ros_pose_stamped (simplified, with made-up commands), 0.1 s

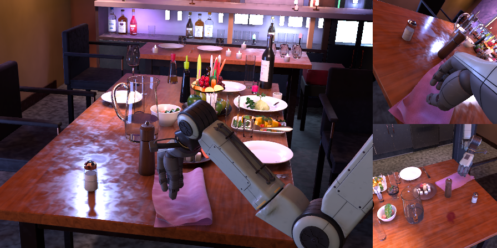R 653 62 65, 0 -1 -100, 90 -44 1, 22, tips 19 36 149, 27 77 150, 5 77 150, -16 78 146. Camera -129 836 639, 65 -68 -34, -72 -70 4
pose: {position: {x: 0.6526, y: 0.0617, z: 0.0649}, orientation: {x: 0.849, y: 0.528, z: -0.002, w: 0.004}}
gripper: {position: 0.0222}
thumb: {thumb_x: 0.0190, thumb_y: 0.0356, thumb_z: 0.1490}
index: {index_x: 0.0269, index_y: 0.0767, index_z: 0.1496}
middle: {middle_x: 0.0050, middle_y: 0.0772, middle_z: 0.1496}
ring: {ring_x: -0.0162, ring_y: 0.0775, ring_z: 0.1456}

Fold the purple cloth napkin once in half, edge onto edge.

pose: {position: {x: 0.6459, y: 0.0828, z: 0.0568}, orientation: {x: 0.882, y: 0.471, z: -0.007, w: 0.004}}
gripper: {position: 0.0253}
thumb: {thumb_x: 0.0191, thumb_y: 0.0342, thumb_z: 0.1490}
index: {index_x: 0.0269, index_y: 0.0788, index_z: 0.1496}
middle: {middle_x: 0.0050, middle_y: 0.0783, middle_z: 0.1497}
ring: {ring_x: -0.0162, ring_y: 0.0796, ring_z: 0.1456}
